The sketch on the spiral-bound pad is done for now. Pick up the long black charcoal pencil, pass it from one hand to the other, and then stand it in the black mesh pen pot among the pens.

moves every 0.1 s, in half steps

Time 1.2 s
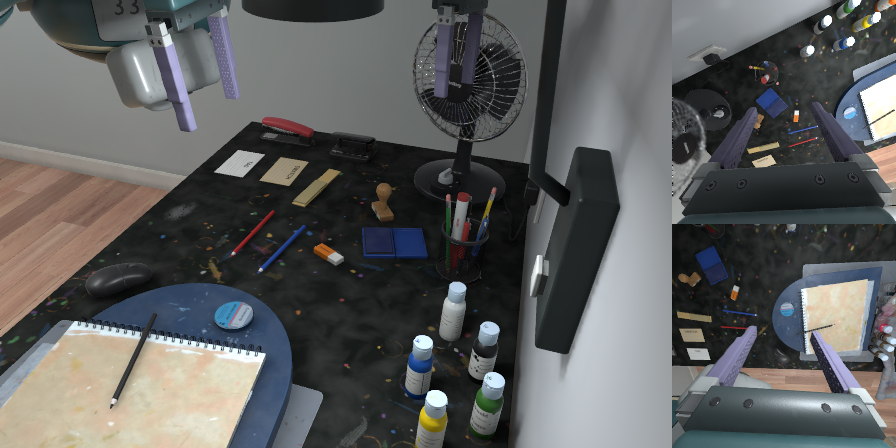C534 R465567403511599504458509410080e411532388 L546574444501600492441494419080e532532499

R500500500500500500460
R499506496500500500460
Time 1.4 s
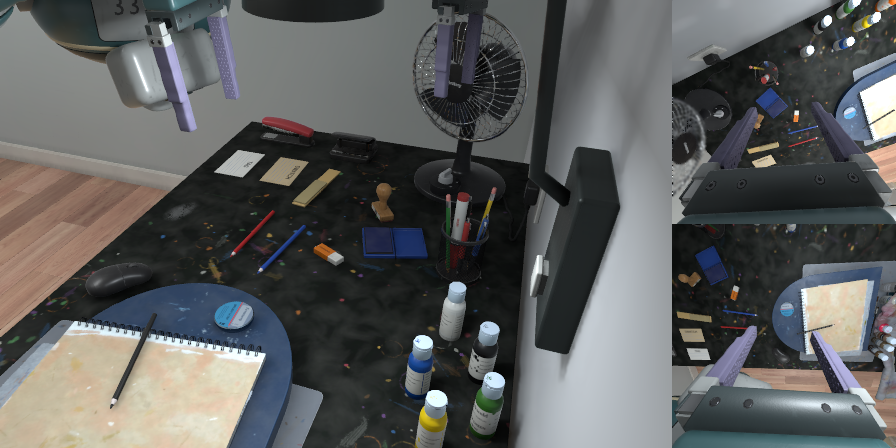C534 R465567403511599504458509410080e410532388 L546574444501600492441494419080e532532499

R496514491500502500460
R492532479500504498460e475514488
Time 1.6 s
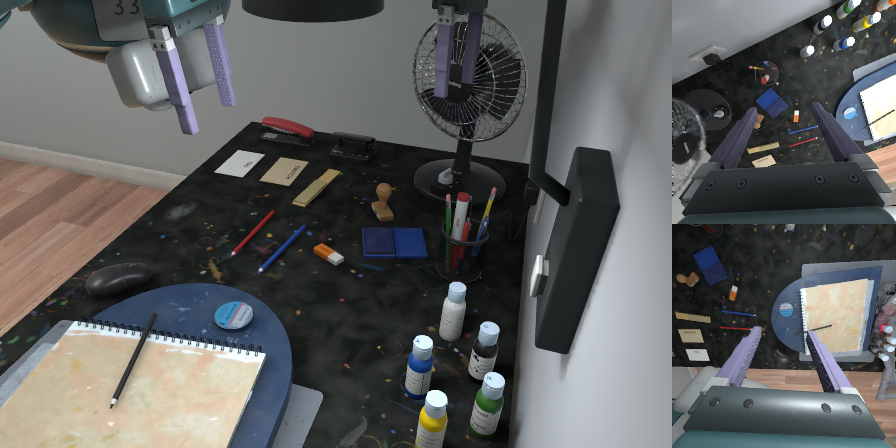C534 R465569402511599504457509410062e410533387 L546574444501600492441494419080e532532499

R488552466501506496461
R480572457501508494500
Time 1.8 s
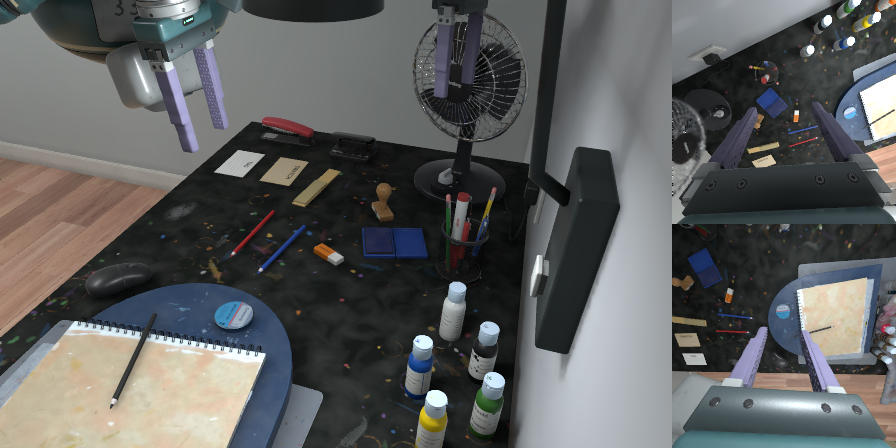C534 R463576398513599504455510411044e406535386 L546574444501600492441494419080e532532499

R474584458501512492500
R469594463500516490500
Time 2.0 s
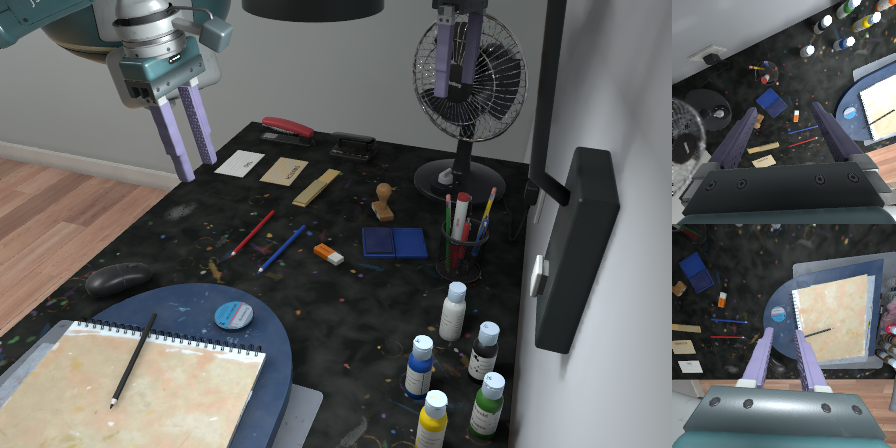C534 R461585393517599504451511413028e400541384 L546574444501600492441494419080e532532499

R466598468500522488500
R463596476499524484500
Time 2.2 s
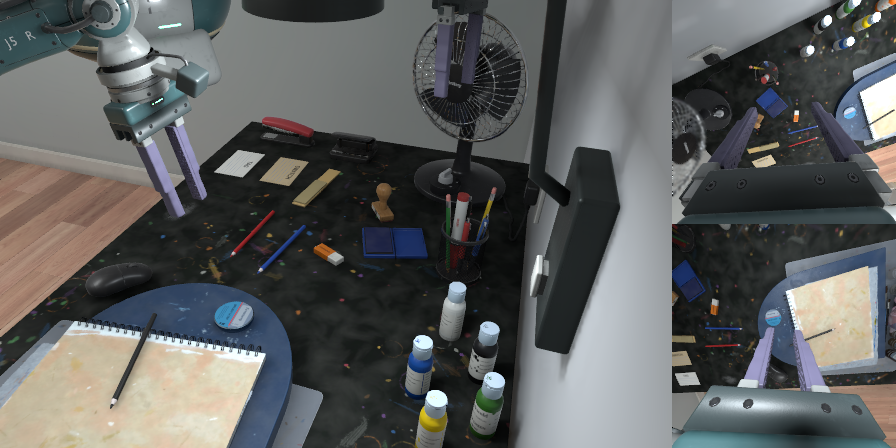C534 R457595390522598502445514418028e392548383 L546574444501600492441494419080e532532499

R463594485497528482500
R462588491492530481500
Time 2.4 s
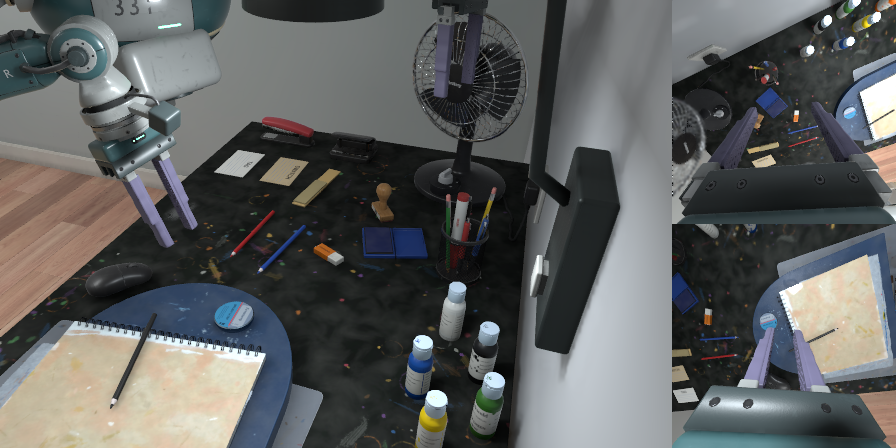C534 R453605389528596498438517424028e384554384 L546574444501600492441494419080e532532499

R463582497490532481500
R464572501489532484500
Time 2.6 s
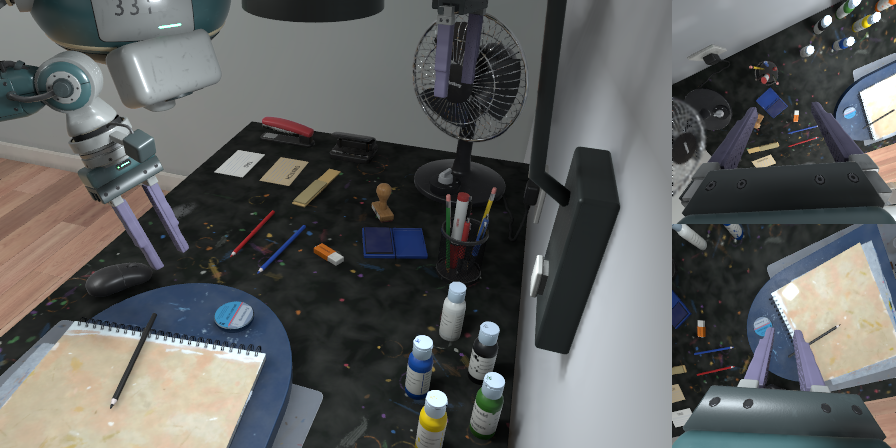C534 R449613389534594491431518430028e376560387 L546574444501600492441494419080e532532499

R468564504487532484500
R471556505483532485500
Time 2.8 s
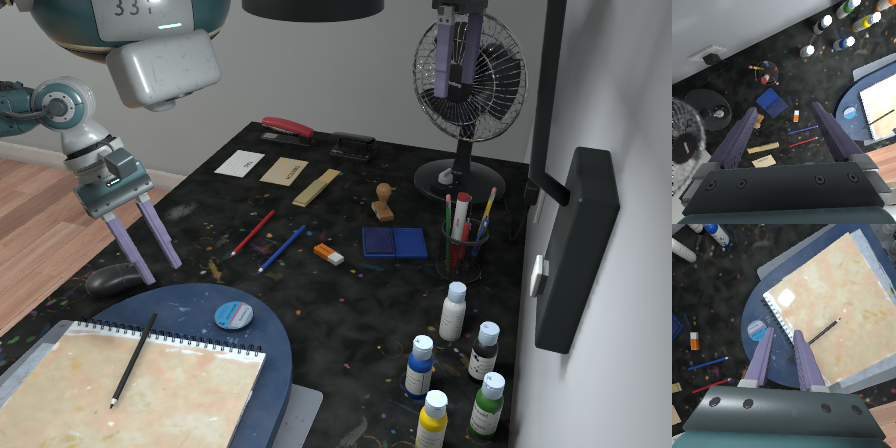C534 R446620389537591482424519438028e370564391 L546574444501600492441494419080e532532499

R472550505481532487500
R474544503482532491500
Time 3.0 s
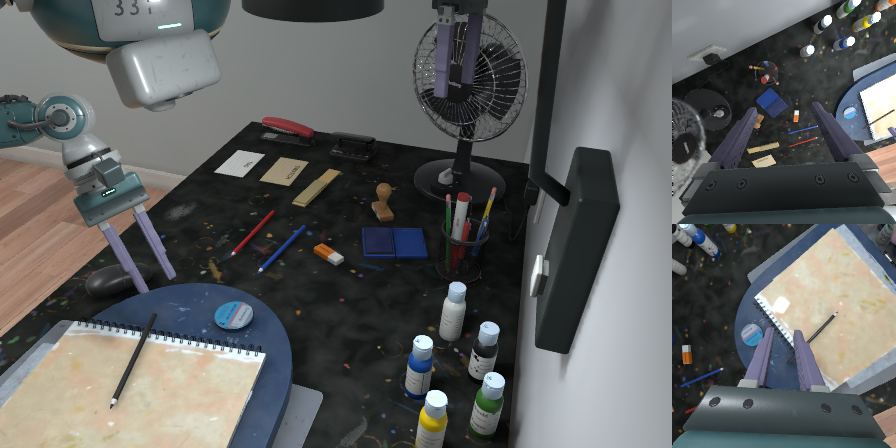C534 R443625390539588472418519446028e366568394 L546574444501600492441494419080e532532499

R476540500480532491500
R480534500479532494500
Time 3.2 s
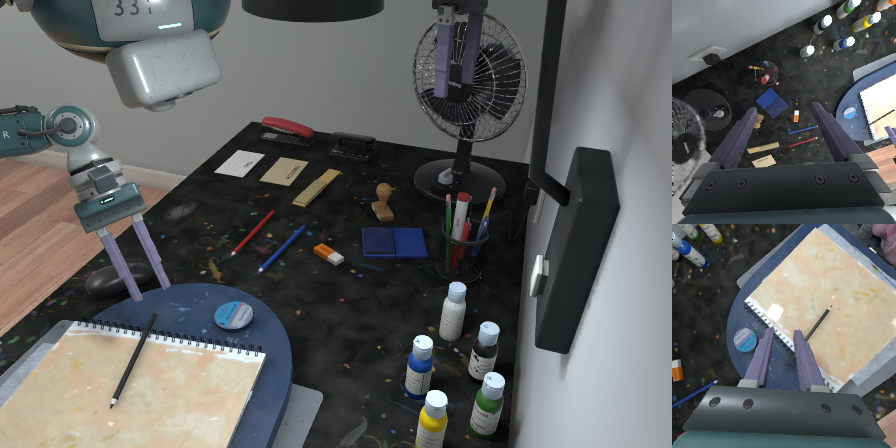C534 R440629390537585462413518454028e365573398 L546574444501600492441494419080e532532499

R480530502479532496500
R482526499477532498500
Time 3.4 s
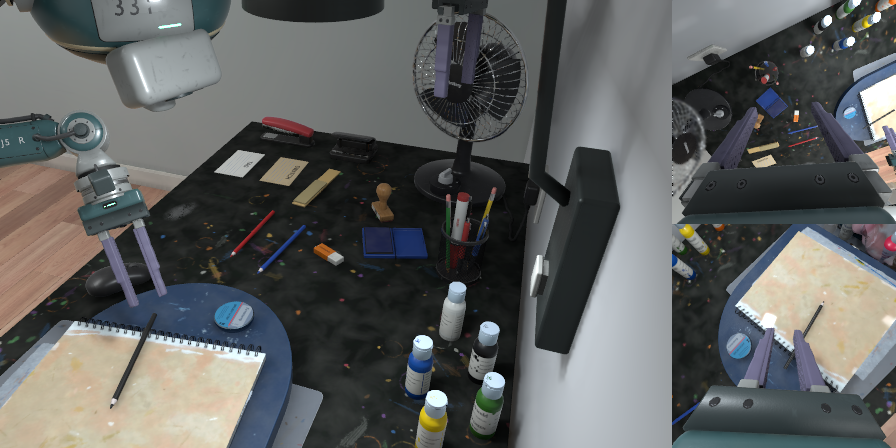C534 R438632391533581452408516464028e365577402 L546574444501600492441494419080e532532499

R481524497478532502500
R483522497478532504500
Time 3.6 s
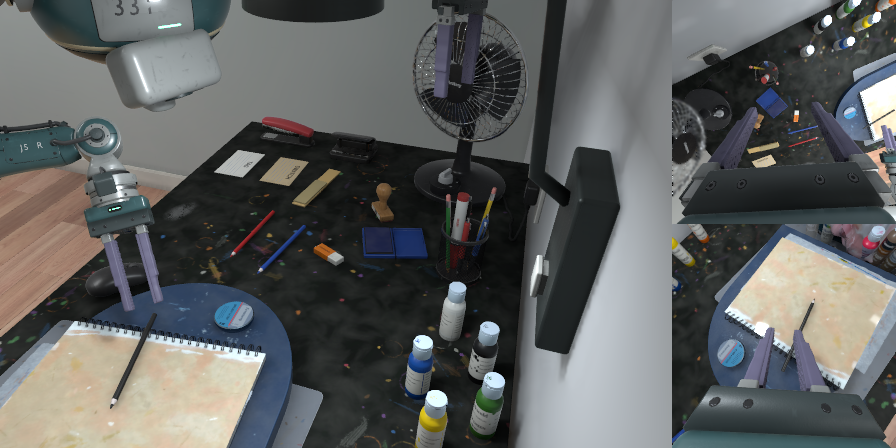C534 R436634390526577442404512473028e368581406 L546574444501600492441494419080e532532499

R483520497479532506500
R485518497479532508500
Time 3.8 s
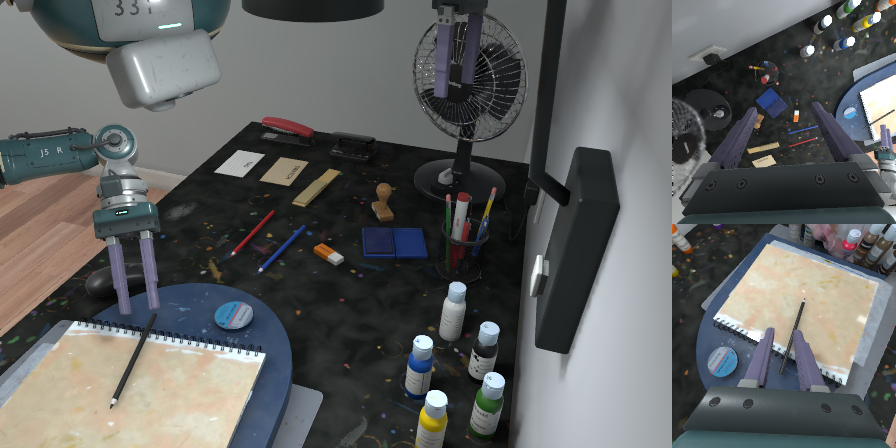C534 R435636390520574436402510481028e371585410 L546574444501600492441494419080e532532499

R487514496481532508500
R489512496483528509500
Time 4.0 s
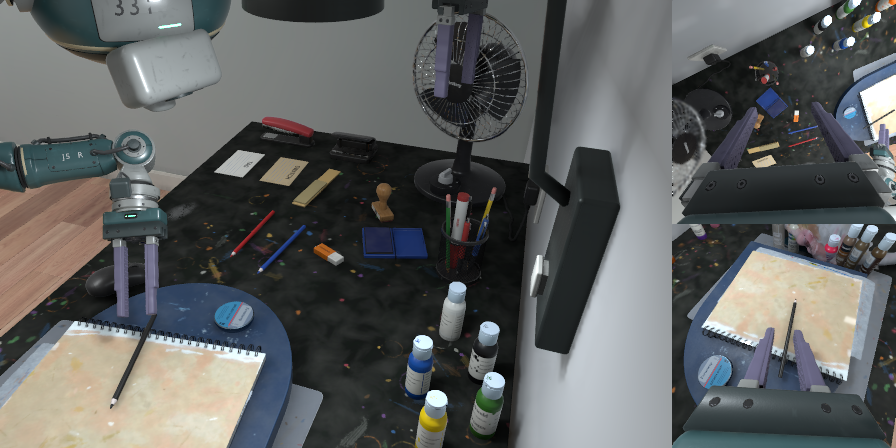C534 R433638390508569428400505495028e376588414 L546574444501600492441494419080e532532499

R489510498487524508500
R493506497491518508500
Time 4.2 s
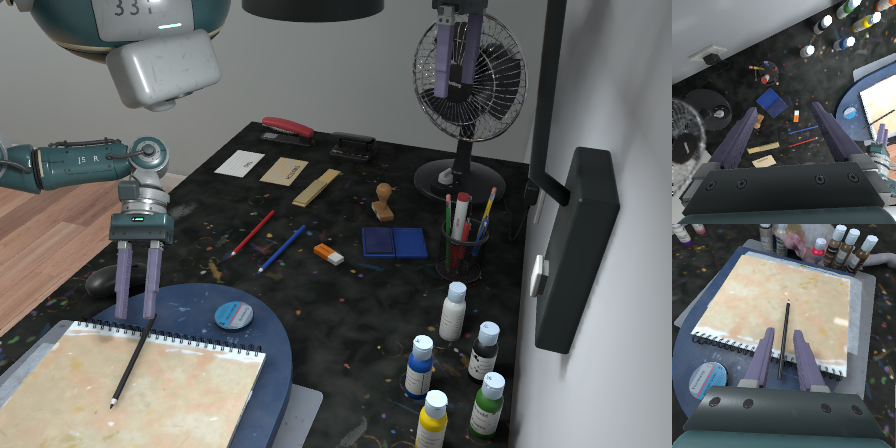C534 R432639389499565424400502502028e380589416 L546574444501600492441494419080e532532499

R495504497495510505500
R497504496496506503500
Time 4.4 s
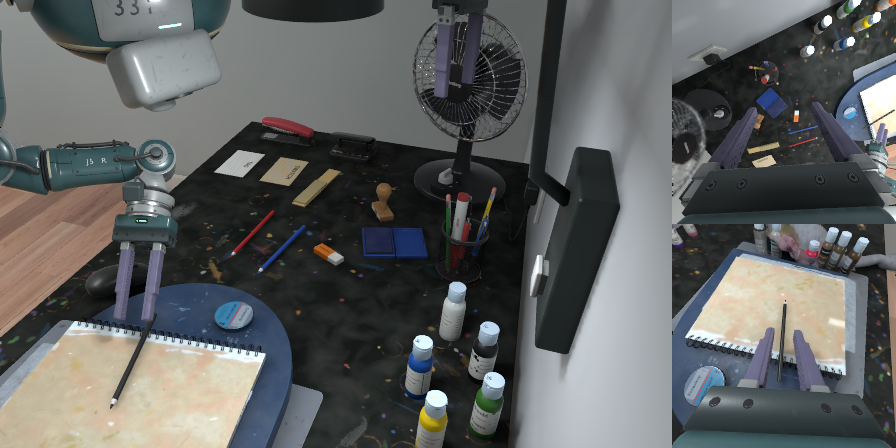C534 R432639389496564424400500505028e383590418 L546574444501600492441494419080e532532499

hold
R500500500500500500500
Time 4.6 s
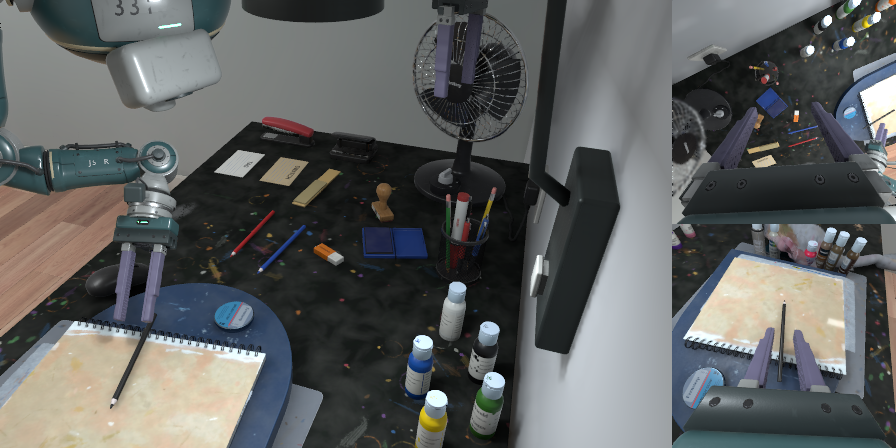C534 R432639389495564423400500506028e383590418 L546574444501600492441494419080e532532499

hold
R500500500
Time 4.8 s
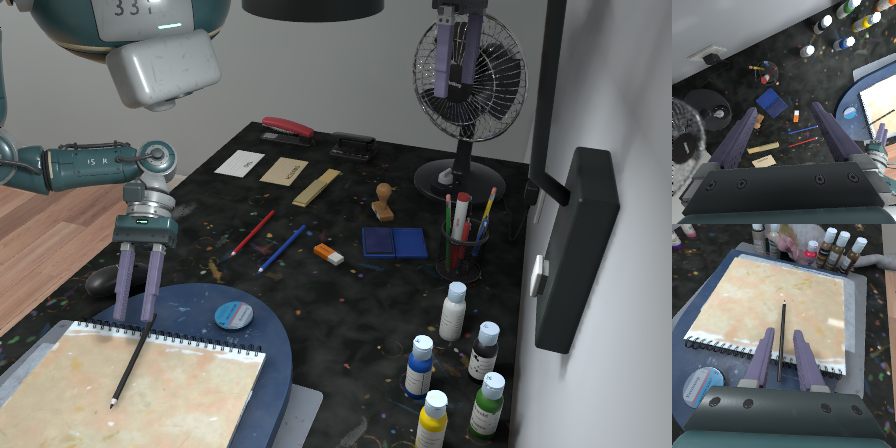C534 R432639389496564423400500506028e383590418 L546574444501600492441494419080e532532499

hold
hold
R499506496
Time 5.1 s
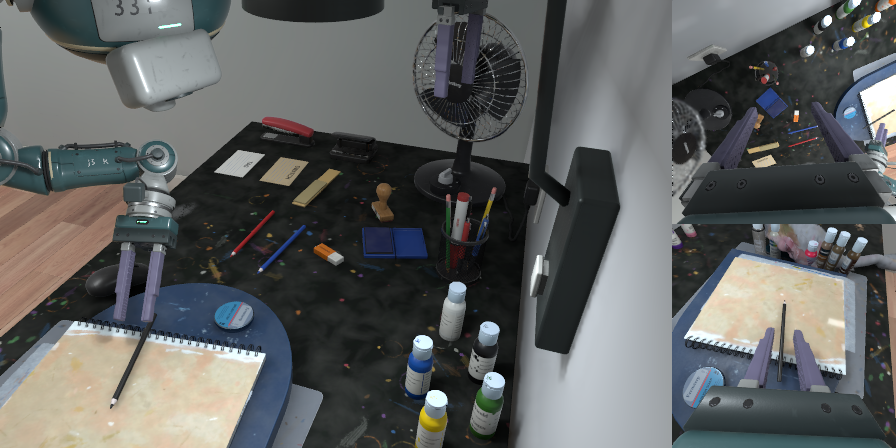C534 R432639389496564423400500506028e383590418 L546574444501600492441494419080e532532499

R500518490
R501532482
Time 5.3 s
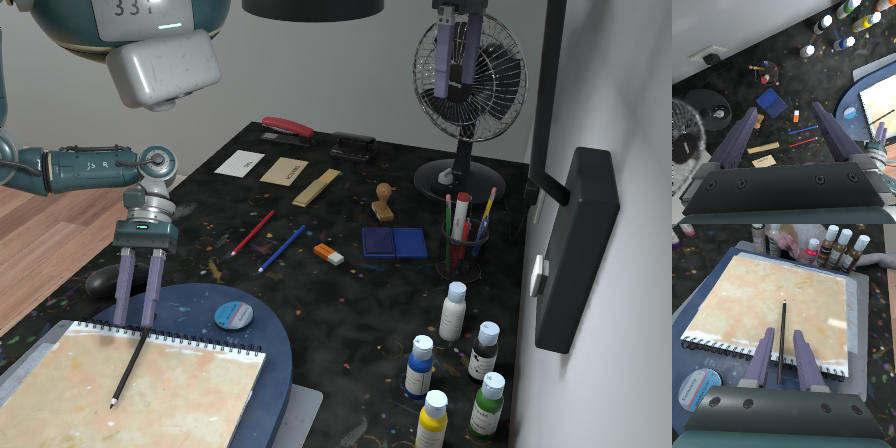C534 R432642388496564423400500506028e383590418 L546574444501600492441494419080e532532499

R500542476
R499542474
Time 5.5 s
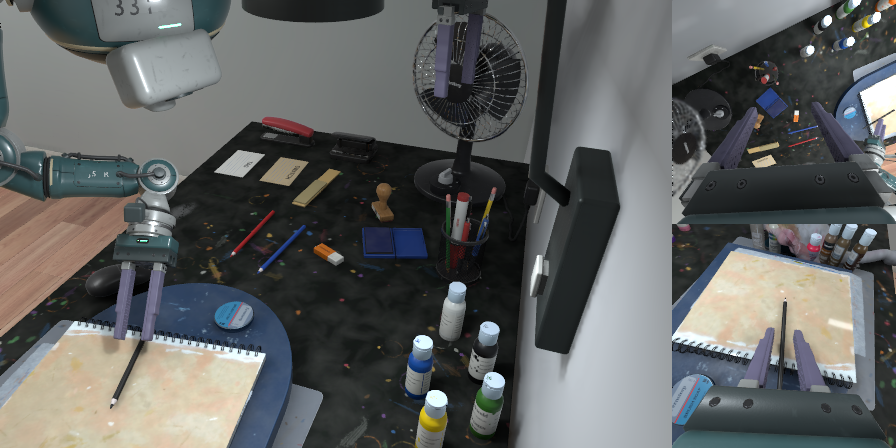C534 R432646385495564423400500506028e384590418 L546574444501600492441494419080e532532499

R500536478502498500500
R501524486
